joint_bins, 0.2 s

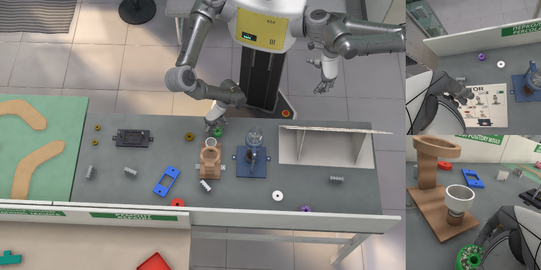R joints 85 20 -122 117 -143 86 4, 448 -91 817, 22 23 -95, 73 -68 0, 29, tips 14 18 124, 17 79 123, 7 47 80, -11 43 71. L joints 98 101 -61 130 -63 96 -80, 339 260 1293, -26 -42 -87, -67 -57 48, 104, tips 9 10 133, 25 -112 135, 6 -113 135, -11 -113 131. Torso joints 794. Base. Camera 1432 208 2812, -42 -16 -89, -31 95 -2

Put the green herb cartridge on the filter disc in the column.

128 128 128 128 128 128 128 33 128 132 127 128 125 128 128 128 127 128 128 127 128 128 128 128 128 128 128 255 128 128 128 128 128 128 128 128 128 128 128 128 128 128 128 128
